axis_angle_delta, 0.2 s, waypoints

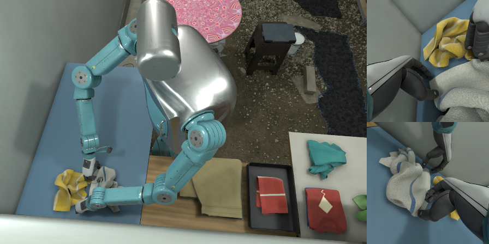R 500 8 20, -2 -1 -100, 76 65 -2, 35, tips 15 22 125, 22 71 126, 4 72 126. L 578 150 21, -2 0 -100, -98 17 2, 44, tips 15 -17 124, 21 -77 126, 4 -76 125. Base. Camera 247 425 1213, -21 -35 -92, -88 48 2

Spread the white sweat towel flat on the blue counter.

right position: -0.1 0.1 0.0; rotation: 0.02 -0.09 -1.00 0.7; gripper: 3.5; thumb: 0.0 0.0 0.0; index: 0.0 0.0 0.0; middle: -0.1 -0.1 0.0
left position: 0.0 0.0 -0.1; rotation: -0.03 -0.49 0.87 0.8; gripper: 4.4; thumb: -0.1 0.1 0.0; index: 0.1 0.0 0.0; middle: 0.0 0.0 0.0
base: 0.0 0.0 0.0
